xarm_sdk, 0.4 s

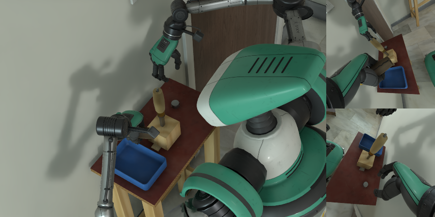R 519 -174 182, -5 -17 -98, 24 96 -17, 40, tips 14 19 124, 24 74 125, 6 74 125, -10 41 66, -21 40 59. L 424 117 223, 0 0 -100, -39 92 0, 0, tips 15 -41 123, 21 -52 124, 5 -47 123, -13 -47 122, -28 -54 108. Base. Camera -262 740 1493, 42 -46 -78, -80 -59 -9
right.set_servo_cartesian([518.7, -174.1, 181.9, -170.0, -0.4, 166.0])
right.set_gripper_position(358)
right.move_thumb(14.4, 18.7, 124.3)
right.move_index(24.1, 74.0, 125.1)
right.move_middle(5.9, 74.3, 125.5)
right.move_ring(-9.7, 40.6, 65.9)
right.move_little(-21.1, 39.6, 59.2)
left.set_servo_cartesian([424.1, 117.0, 223.4, 179.8, 0.2, -157.0])
left.set_gripper_position(0)
left.move_thumb(15.4, -41.1, 122.8)
left.move_index(20.9, -52.1, 124.3)
left.move_middle(4.8, -47.1, 123.2)
left.move_ring(-12.5, -47.5, 121.9)
left.move_little(-27.8, -53.9, 108.2)
base.move(0.0, 0.0, 0.0)

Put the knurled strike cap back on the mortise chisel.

right.set_servo_cartesian([519.5, -177.2, 90.2, -170.0, -0.3, 166.4])
right.move_thumb(14.6, 18.4, 124.3)
right.move_index(24.1, 73.6, 125.0)
right.move_ring(-9.8, 40.6, 66.0)
right.move_little(-20.8, 39.5, 59.1)
left.set_servo_cartesian([423.8, 116.8, 223.7, 179.8, 0.2, -157.0])
left.move_thumb(14.5, -51.7, 118.4)
left.move_index(20.6, -45.0, 121.0)
left.move_middle(4.4, -45.8, 122.5)
left.move_little(-26.8, -53.6, 108.6)
